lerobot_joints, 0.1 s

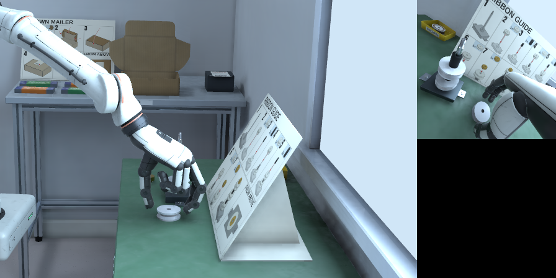R joints 25 3 113 14 37 -48, 593 -173 37, -1 0 -100, 100 -6 -1, 69, tips 21 21 177, 34 112 178, 9 112 178, -14 57 94, -30 55 85. Torso joints 361. Camera 697 -1702 621, -1 96 -27, 100 2 4
{"j1.pos": 24.9, "j2.pos": 2.7, "j3.pos": 113.0, "j4.pos": 14.4, "j5.pos": 37.2, "j6.pos": -48.0, "grip.pos": 51, "thumb_x.pos": 21.4, "thumb_y.pos": 21.4, "thumb_z.pos": 176.6, "index_x.pos": 34.1, "index_y.pos": 112.1, "index_z.pos": 177.8, "middle_x.pos": 8.8, "middle_y.pos": 112.0, "middle_z.pos": 177.9, "ring_x.pos": -14.2, "ring_y.pos": 57.2, "ring_z.pos": 93.9, "little_x.pos": -30.4, "little_y.pos": 55.4, "little_z.pos": 84.6, "t1.pos": 361.1}

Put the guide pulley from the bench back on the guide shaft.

{"j1.pos": 25.0, "j2.pos": 3.4, "j3.pos": 114.2, "j4.pos": 16.5, "j5.pos": 35.0, "j6.pos": -49.2, "grip.pos": 42, "thumb_x.pos": 21.4, "thumb_y.pos": 28.2, "thumb_z.pos": 176.6, "index_x.pos": 33.5, "index_y.pos": 106.9, "index_z.pos": 177.8, "middle_x.pos": 8.8, "middle_y.pos": 106.7, "middle_z.pos": 177.9, "ring_x.pos": -14.3, "ring_y.pos": 57.3, "ring_z.pos": 93.6, "little_x.pos": -30.2, "little_y.pos": 56.3, "little_z.pos": 84.2, "t1.pos": 361.1}
